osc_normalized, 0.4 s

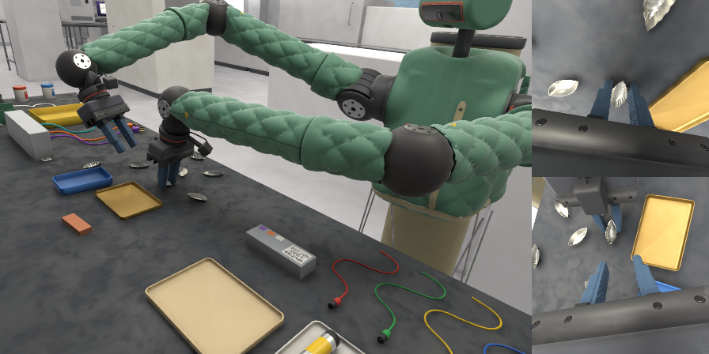R 706 -584 959, -18 54 -82, 95 31 0, 36. L 661 -490 876, 3 -24 -97, 99 12 0, 23. Camera 1161 182 1274, -73 -53 -42, -61 79 6

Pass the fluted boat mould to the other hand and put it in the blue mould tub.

[0.001, 0.024, -0.011, 0.016, -0.003, -0.028, 0.35, 0.008, -0.007, 0.075, 0.000, 0.000, 0.028, 0.69]
